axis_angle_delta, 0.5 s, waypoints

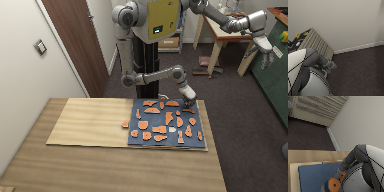R 491 -37 939, 0 0 -100, 98 20 0, 17, tips 15 28 134, 17 73 135, 7 48 69, -11 47 60. L 582 341 1162, 0 0 -100, -100 0 0, 104, tips 9 10 133, 25 -112 135, 6 -113 135, -11 -113 131. Base. Camera 892 -568 1737, -58 30 -75, 51 86 -6

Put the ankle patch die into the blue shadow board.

right position: 0.1 -0.3 -0.1; rotation: 0.22 -0.13 0.97 0.9; gripper: 0.1; thumb: -0.1 0.8 -0.1; index: 0.0 -0.6 -0.2; middle: 0.0 0.0 0.0; ring: 0.0 0.0 0.0
left position: 0.0 0.0 0.0; rotation: 0.84 -0.54 -0.06 0.1
base: 0.0 0.0 0.0
